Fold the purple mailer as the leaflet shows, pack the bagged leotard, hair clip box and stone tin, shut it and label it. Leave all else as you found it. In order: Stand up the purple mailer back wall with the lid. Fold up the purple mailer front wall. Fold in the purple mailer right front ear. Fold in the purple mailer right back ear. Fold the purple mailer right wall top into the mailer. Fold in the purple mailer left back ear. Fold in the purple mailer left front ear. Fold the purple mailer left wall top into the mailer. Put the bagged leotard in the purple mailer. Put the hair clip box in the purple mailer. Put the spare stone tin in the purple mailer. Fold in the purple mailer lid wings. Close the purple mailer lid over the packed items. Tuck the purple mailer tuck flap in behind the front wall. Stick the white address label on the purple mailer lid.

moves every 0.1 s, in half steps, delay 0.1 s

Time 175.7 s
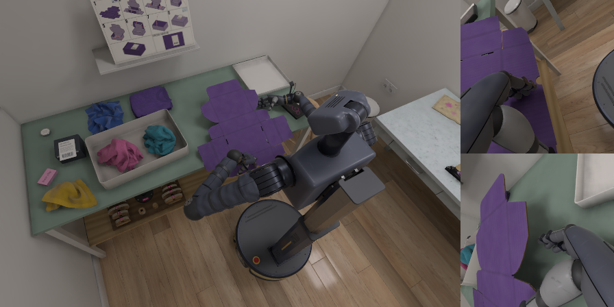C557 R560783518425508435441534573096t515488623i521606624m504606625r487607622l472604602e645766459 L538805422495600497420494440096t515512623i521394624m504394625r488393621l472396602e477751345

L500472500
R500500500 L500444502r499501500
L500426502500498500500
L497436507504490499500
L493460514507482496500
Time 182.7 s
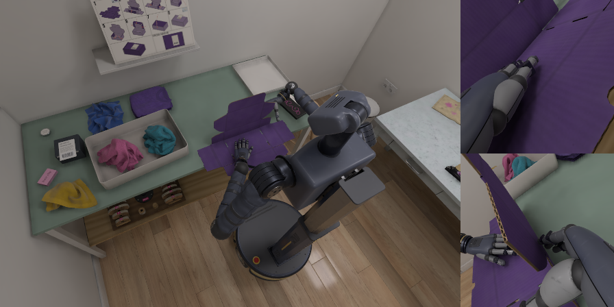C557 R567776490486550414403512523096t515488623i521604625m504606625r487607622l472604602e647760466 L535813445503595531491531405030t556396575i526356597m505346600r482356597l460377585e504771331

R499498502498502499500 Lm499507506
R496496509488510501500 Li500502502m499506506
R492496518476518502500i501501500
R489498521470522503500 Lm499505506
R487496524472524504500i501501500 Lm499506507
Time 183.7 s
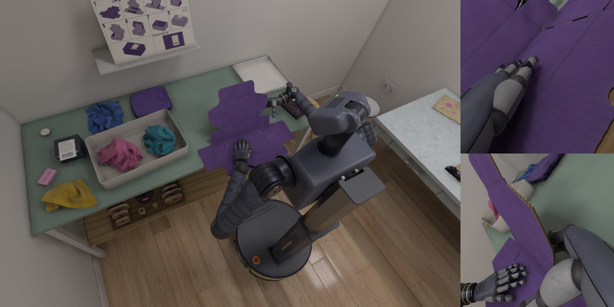C557 R561774499453516413415519549096t515488623i522606624m504606625r487607622l472604602e644765461 L535813445502595531491531405030t556396575i527356597m505346601r482356597l460377585e504771331

R475528541483534508500 Li501502502m499507508
R482530545486534503500i499500500 Li500503503
R492526543489532498500 L500510498i500501501r501501502
R498514527493520497500 L500492498
L497470497
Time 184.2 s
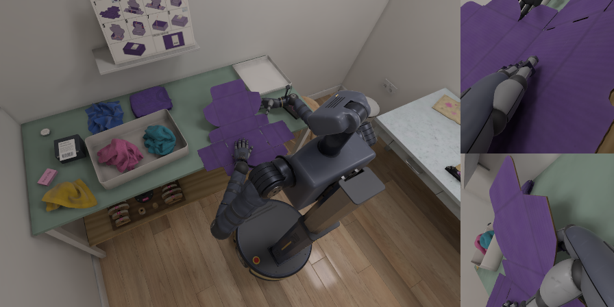C557 R556780510430503429432525569096t515488623i521606624m504606625r487607622l472604602e642768457 L535812445503595531491531405029t556396575i526358599m505347602r483356599l460377585e504771331

L477452483494498499500r500500499
L453444466498496500500i501497496m500499499r499499498
L433456452498494500500i500497496m500495495r499498498
L420472449498492500500m501495494
L414480448500492500500m501497496
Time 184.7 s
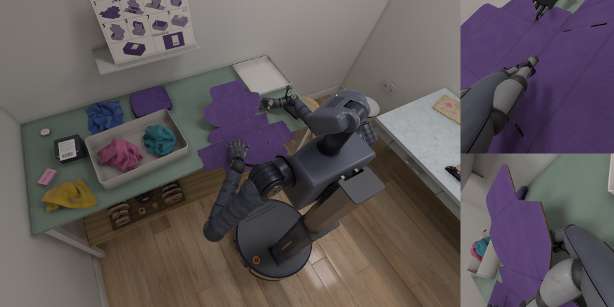C557 R556780511429503430433525570096t515488623i521606624m504606625r487607622l472604602e643768457 L521800435501596528496528404027t556396574i526360601m504348604r482355597l460377585e493759323

L414482450500492498500m500498498r500500499e445408449
L421482459498494499500r500499498
L432484471496496499500r500500499
L449486493493498496500
L464486515492502492500r500501501
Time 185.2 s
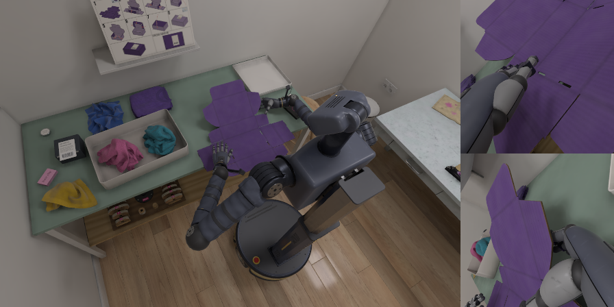C557 R556780511429503430433525570096t515488623i521606624m504606625r487607622l472604602e643768457 L503796426501596526501526404028t556396574i526360601m504346602r482355597l460377585e479737315

L471486523490504492500
L473488523489504490500
R498500500 L472488521489504490500
L472486521492504492500
L472486521492504492500
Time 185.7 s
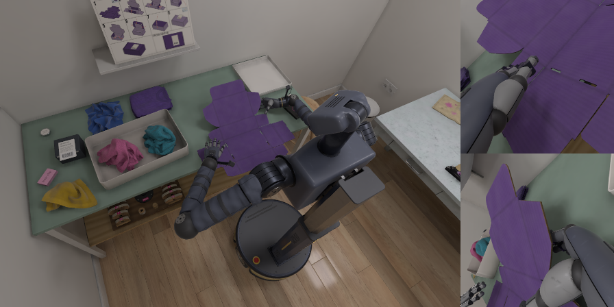C557 R555781511429503430433525570096t515488623i521606624m504606625r487607622l472604602e642768457 L495792431510598517499517402028t556396574i526360601m504346602r482355597l460377585e471730324

L472488521489504490500
R502500500 L473488523489504490500
L473488525491506490500
L473488523491506490500
L474488521492504492500
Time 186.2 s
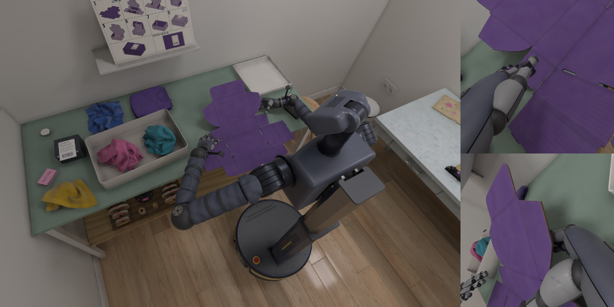C557 R555781511429503430433525570096t515488623i521606624m504606625r487607622l472604602e642768457 L487789438521598507495508400028t556396574i526360601m504346602r482355597l460377585e468731332

L487492513495502495500
hold
hold
L500500498
Li501496495l500499498
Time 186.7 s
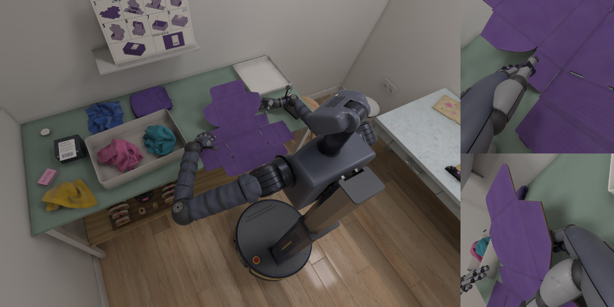C557 R556781511429503430433525570096t515488623i521606624m504606625r487607622l472604602e642768457 L485788439523597504494506400028t556396574i526360601m504346602r482355597l460377585e468732334

Lt510508504i500501501m500503503
Lt522533521i498513512m500513512r501505506l500500499
Lt513562538i496522518m500530520r503517515l503504505
Lt479584544i496528518m500531516r504524518l507511511
Lt441584528i497520511m500528510r504527516l509513512
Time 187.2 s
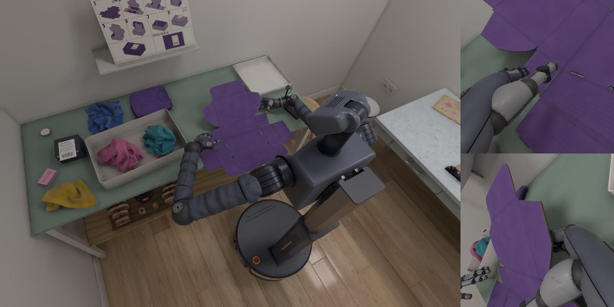C557 R555781511429503430433525570096t515488623i521606624m504606625r487607622l472604602e642768457 L485788439523597504494506400053t575442605i523377616m504369619r484367609l462381590e468732334

Lt451552511i498512506m500517505r502519509l507509508
Lt469527498m500511502r501513505l504505504
Ll502505503
Lt494505498
hold
